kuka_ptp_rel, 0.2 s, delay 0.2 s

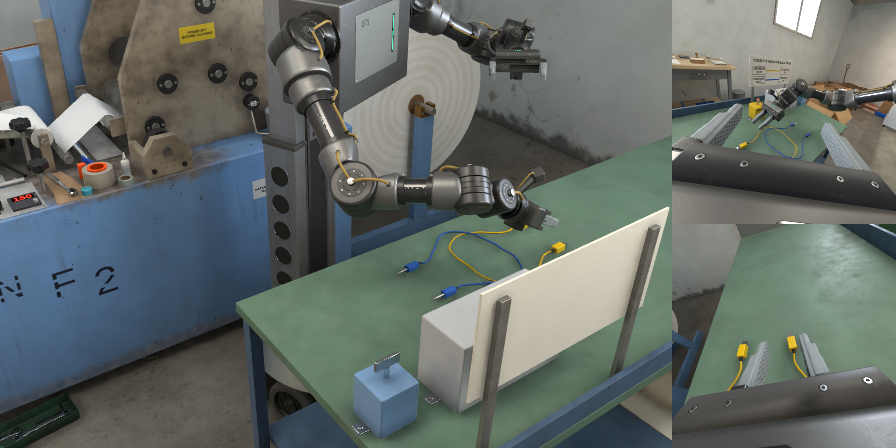R joints 47 29 -38 76 -59 0 -141, 648 -121 110, 33 80 -51, 93 -38 0, 42. L joints 34 54 -29 133 -32 1 -107, 463 127 338, 36 -93 -7, -93 -36 -4, 110. Torso joints 758. Base. Camera 1000 -1527 912, -47 72 -51, 84 54 0

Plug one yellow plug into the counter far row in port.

R: PTP_REL {A1 0.95, A2 -1.67, A3 -1.68, A4 -3.85, A5 0.86, A6 0.82, A7 -2.25}
